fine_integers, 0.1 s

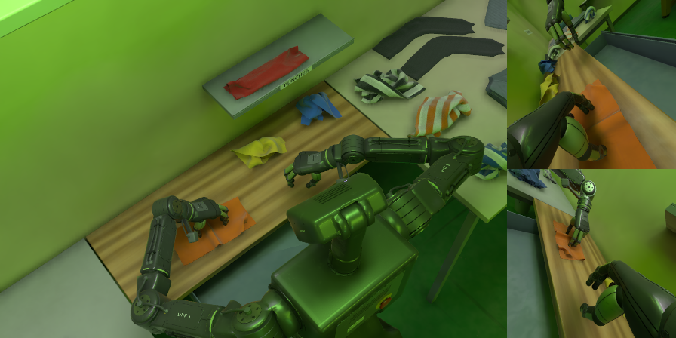R 396 -209 889, 14 14 -98, 69 69 20, 34, tips 15 22 124, 24 71 125, 6 72 125, -10 40 66, -21 39 60. L 483 68 815, 0 -1 -100, 9 100 -1, 70, tips 15 -4 124, 24 -89 125, 6 -89 125, -10 -40 66, -22 -39 59. Base. Camera -325 439 2433, 46 -31 -83, -62 -78 -5
39565,-20852,88937,11717,28210,2853,3430,1483,2193,12383,2364,7082,12502,593,7164,12510,-971,4005,6577,-2130,3927,5980,48341,6762,81542,-1419,-31365,197,7031,1527,-392,12423,2354,-8920,12539,637,-8926,12539,-973,-4037,6617,-2178,-3905,5918,0,0,0

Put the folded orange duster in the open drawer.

39573,-20823,88932,11719,28216,2849,3432,1481,2202,12383,2366,7085,12505,591,7167,12506,-978,4029,6551,-2071,3937,5914,48293,6790,81332,-1455,-31337,170,6786,1522,-701,12422,2352,-8673,12538,647,-8711,12555,-976,-4040,6620,-2161,-3901,5922,1,0,-1
